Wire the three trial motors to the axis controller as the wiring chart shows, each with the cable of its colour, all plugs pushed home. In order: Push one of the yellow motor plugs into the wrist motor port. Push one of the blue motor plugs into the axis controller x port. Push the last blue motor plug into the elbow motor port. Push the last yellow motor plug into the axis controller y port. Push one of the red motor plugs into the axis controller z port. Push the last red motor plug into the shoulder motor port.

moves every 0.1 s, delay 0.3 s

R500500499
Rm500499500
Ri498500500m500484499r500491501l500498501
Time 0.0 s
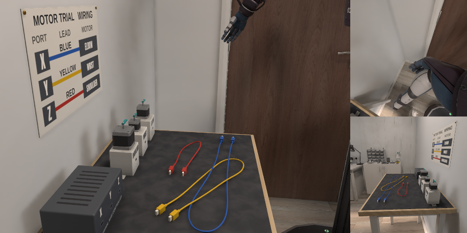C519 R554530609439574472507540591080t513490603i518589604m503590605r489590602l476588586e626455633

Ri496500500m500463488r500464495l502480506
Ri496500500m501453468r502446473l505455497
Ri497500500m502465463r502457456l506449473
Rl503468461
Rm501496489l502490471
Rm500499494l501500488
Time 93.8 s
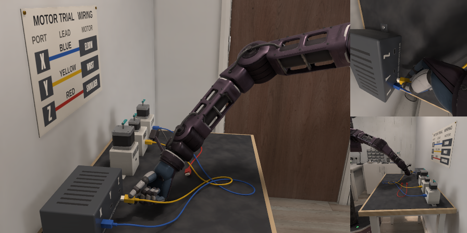C519 R477604414431509428499599513000t512530604i513548605m506536554r492533549l483532545e555532458

R499503499498502499500
hold
hold
hold
hold
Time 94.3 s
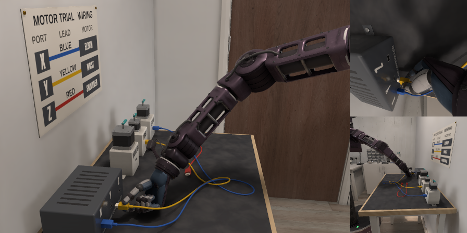C519 R474608414424506436509600500000t512530604i513548605m506536554r492533549l483532545e553536455

R500499500
hold
R501500500
hold
hold
hold
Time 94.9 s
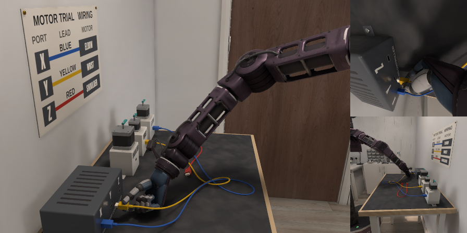C519 R473608414424506436509600499000t512530604i513548605m506536554r492533549l483532545e553537455

R498500500498499498500
R495501500497499497500
R494500500498499497500
R496499500
R497499500
R497499500499500500500
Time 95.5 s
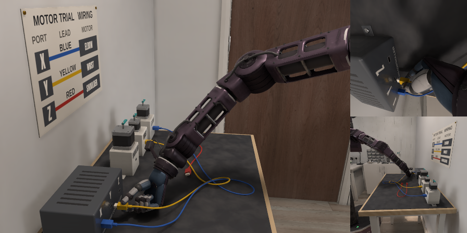C519 R473609414424507435511599497000t512530604i513548605m506536554r492533549l483532545e552537453

R497499500498500499500
R497499500498501498500
hold
hold
R498499500500500500500
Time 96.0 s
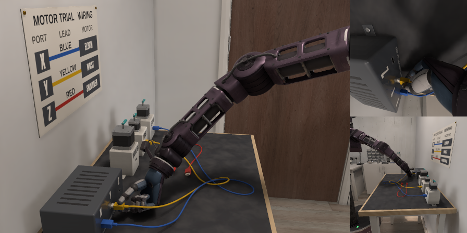C519 R471609414425507434513599495000t512530604i513548605m506536554r492533549l483532545e551538451

hold
hold
hold
R498499499499501500500
R496499500497501500500
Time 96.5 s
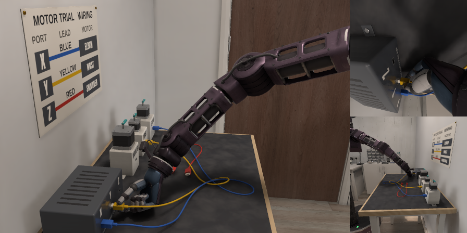C519 R470609415425507434515599494000t511530604i513548605m506536554r492533549l483532545e550538450

R494498500496501500500
R493497500496501499500
R491496501497501498500
R489496502497501498500
R489496501497501499500
R490495501498501499500
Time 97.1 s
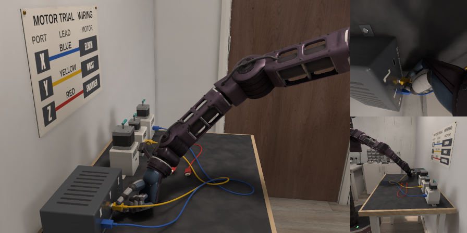C519 R469609415425505434516598489000t510531603i513548605m506536554r492533549l483532545e550539449

hold
R493496500
R496498499502502503500
R500499499505501506500
R502500498505501506500e502495507
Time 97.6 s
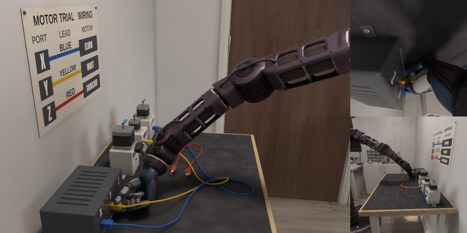C519 R468608415425506434520597486000t507534602i513551606m506536554r492533549l483532545e549541445

R503501498505500505500
R503500498
hold
hold
Rt504505499i502487495m500500506r500500505l499501505
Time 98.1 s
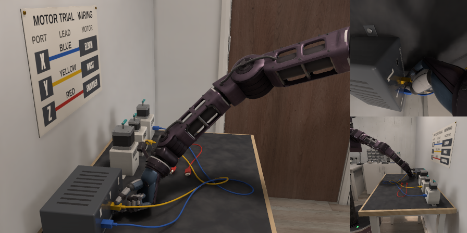C519 R468609415424505435513599492000t510532603i513550606m506536554r492533549l483532545e550539448

Rt503488501i499509499
Rt504486501i499510499l499501505
R501499500t503487500i498511499r500500503l500501503
Rt500496500i499504500m499500502r500500501
Rt499502500i500499500
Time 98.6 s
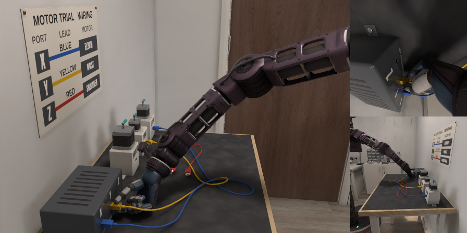C519 R469609415425505435512599493005t512526604i513552605m506536559r492533554l482533549e550538449

Ri501497501m500500502l500500501
Rt499503500
hold
hold
hold
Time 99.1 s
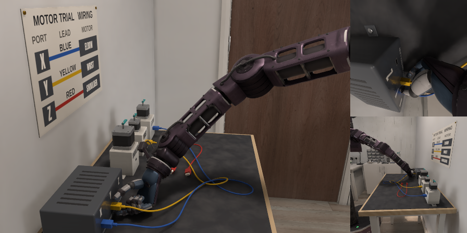C519 R469609415425505435512599493014t513521604i513558605m505536562r492533555l482533552e550539449

R502499499l500500499
R503499502
R508498512
R512495521l500500499
R515482521
R516468513
R519463504
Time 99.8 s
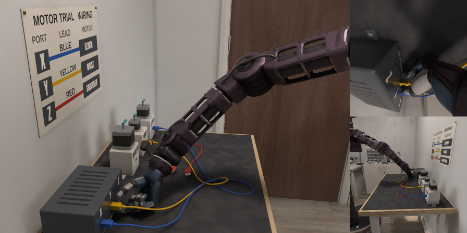C519 R470609418424505435512599493012t512522604i513557606m506536562r492533555l482533551e551538451

R521466497
R521476493
R519486493
R512494495
hold
